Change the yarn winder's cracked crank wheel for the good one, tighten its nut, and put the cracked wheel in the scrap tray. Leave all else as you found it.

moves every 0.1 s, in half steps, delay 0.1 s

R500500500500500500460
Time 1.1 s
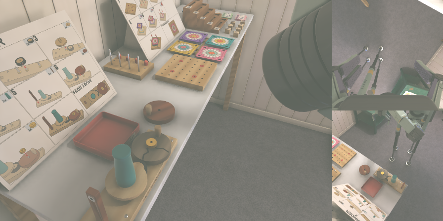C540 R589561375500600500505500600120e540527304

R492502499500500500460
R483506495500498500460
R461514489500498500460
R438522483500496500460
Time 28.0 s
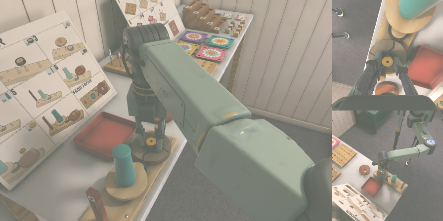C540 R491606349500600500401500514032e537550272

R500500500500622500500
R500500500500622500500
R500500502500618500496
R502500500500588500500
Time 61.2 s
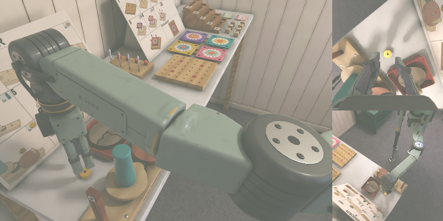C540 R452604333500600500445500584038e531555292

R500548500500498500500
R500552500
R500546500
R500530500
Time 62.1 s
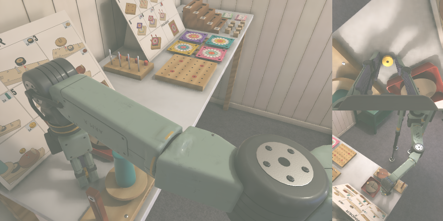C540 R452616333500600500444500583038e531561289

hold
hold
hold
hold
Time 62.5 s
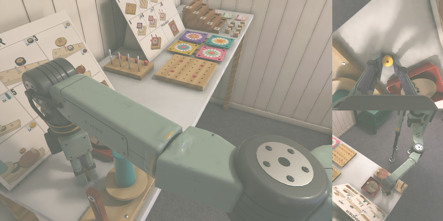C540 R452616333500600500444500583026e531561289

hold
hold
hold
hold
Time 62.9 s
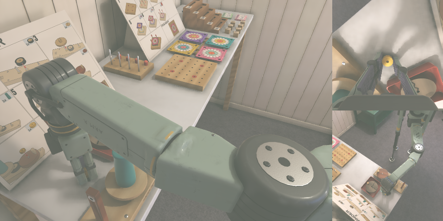C540 R452616333500600500444500583025e531561289

R500492500
R500482500
R504466503500496500500
R513458506500488500500
R538450517500470500500
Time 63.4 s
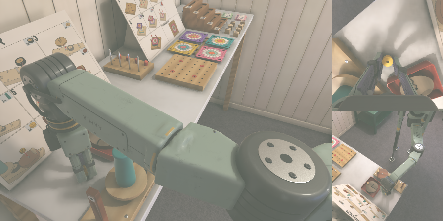C540 R452613333500600500443500582025e531559290

R563448525500452500500
R578458531500436500490e515482448
R583470534500424498500
R581484534501418496500
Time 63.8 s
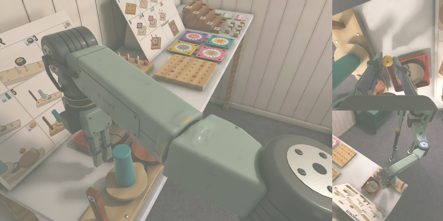C540 R463603338499600500421499561025e533554281

R581488534500418498500
R583494534500426498500
R582498532500436498500
R566504527500452498500
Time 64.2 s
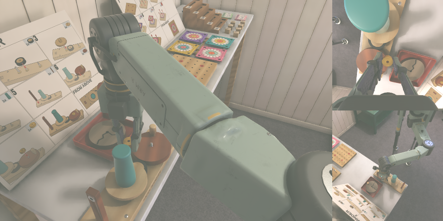C540 R480600345499600500400499509025e535551274

R547508520502468498500
R525512510502486498500
R510514504
R500510500
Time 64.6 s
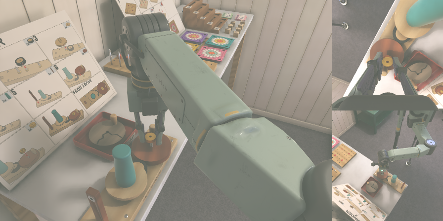C540 R491602349500600500401500485025e537551272

hold
hold
hold
R500504500
R500508500
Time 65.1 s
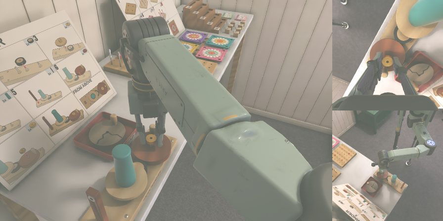C540 R491603349500600500401500485025e536551272

R500510500
R500510500
R500508500
R500506500
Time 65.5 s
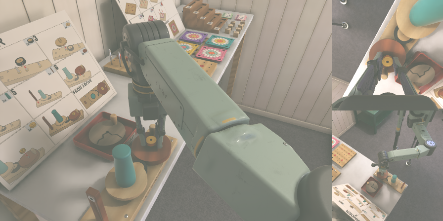C540 R491605349500600500401500485025e536552271

R500504500
hold
hold
R500502500500540500500
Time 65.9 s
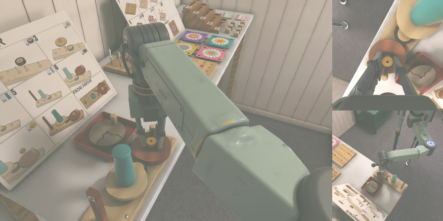C540 R491605349500600500401500485025e536553271

R500502500500582500500
R500502500500604500500
R500502500500606500500
R500502500500604500500
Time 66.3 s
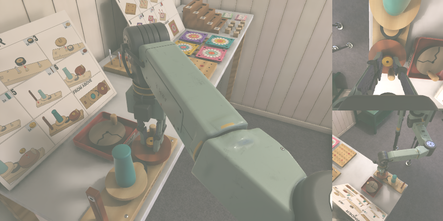C540 R491605349500600500408500539025e536554271

R500502500500600500500
R500502500500578500500
R500502500500542500510
R500502500500476500500
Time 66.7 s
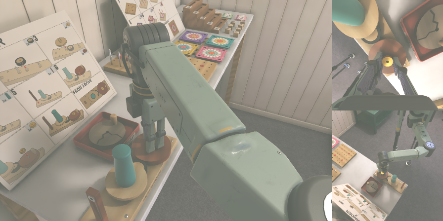C540 R491606349500600500448500585025e536556271

R500500500500416500507
R500498500500384500500
R500498500500376500500
R500500500500376500500e502492498
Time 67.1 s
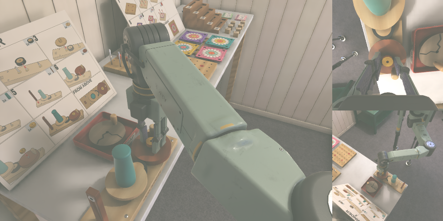C540 R491606349500600500410500543033e536554271

R500500500500382500496
R500500500500412500500
R500498500500450500487
R500500500500520500500
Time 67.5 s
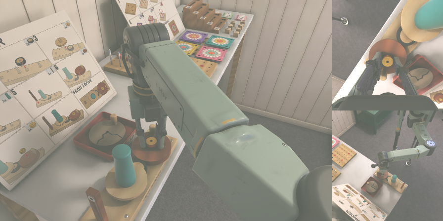C540 R491606349500600500404500472028e536552271

R500500500500584500500
R500500500500616500500
R500500500500624500500
R500500500500622500500
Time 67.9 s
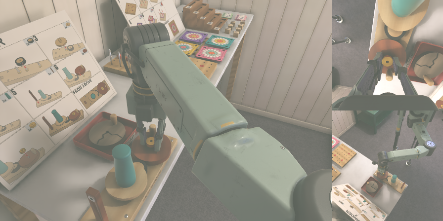C540 R491606349500600500404500528025e536554271

R500500500500618500500
R500500500500592500500
R500500500500550500510
R500500500500478500500
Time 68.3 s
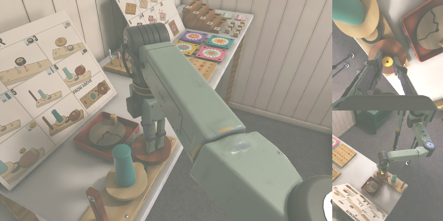C540 R491606349500600500447500585025e536556271

R500500500500416500507
R500500500500386500500
R500500500500378500500e502492498
R500500500500378500500
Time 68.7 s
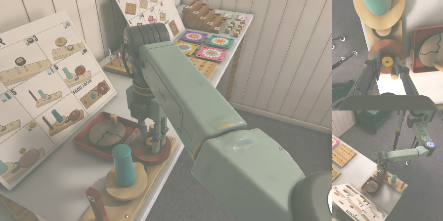C540 R491606349500600500410500543032e536554271

R500500498500382500497
R500500498500410500500
R500500500500450500488
R500500502500520500500
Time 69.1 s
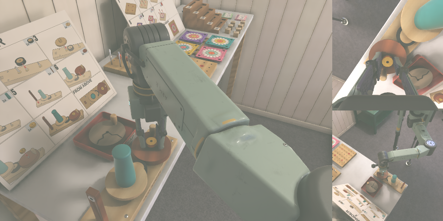C540 R491606349500600500404500472028e536552271

R500500502500584500500
R500500500500616500500
R500500500500622500500
R500498500500624500500
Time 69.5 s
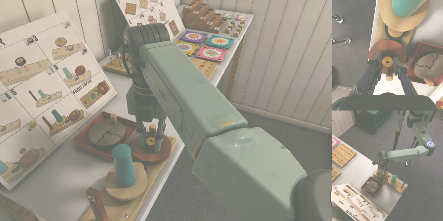C540 R491606349500600500404500528025e536553271

R500498502500618500500
R500498502500590500490
R500498500500558500500
R500498500500528500500
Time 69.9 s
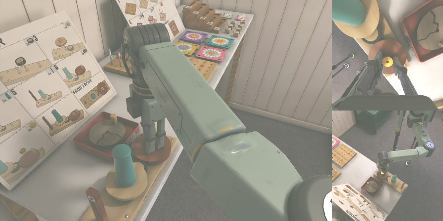C540 R491606349500600500447500585025e536556271

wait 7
R500496500
hold
hold
R500496500500450500510
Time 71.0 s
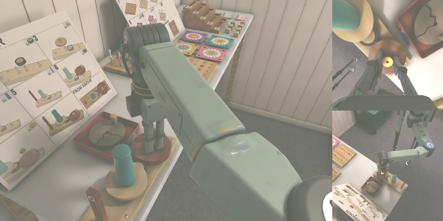C540 R491606349500600500454500589025e536556271

R500496500500402500508
R502498500500380500500e500496502
R502502500500378500500
R500502500500378500500
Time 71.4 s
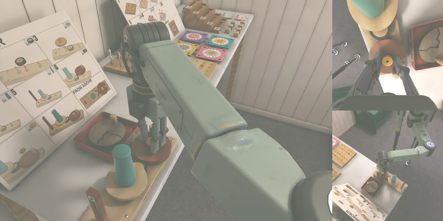C540 R491605349500600500415500552033e536555271

R498500500500384500496
R500500500500412500500
R500500500500450500487
R500500500500522500500
